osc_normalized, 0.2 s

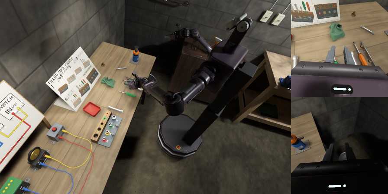R 644 -280 220, 83 3 -56, 3 -100 -1, 30. L 542 392 139, 81 3 -59, 4 -100 0, 24. Base. Camera -28 1031 1100, 31 -52 -79, -76 -64 13

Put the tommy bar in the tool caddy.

[-0.003, 0.001, 0.002, 0.000, 0.000, 0.000, 0.45, -0.004, -0.082, -0.016, 0.000, 0.010, 0.049, 0.57, 0.000, 0.000, 0.000]
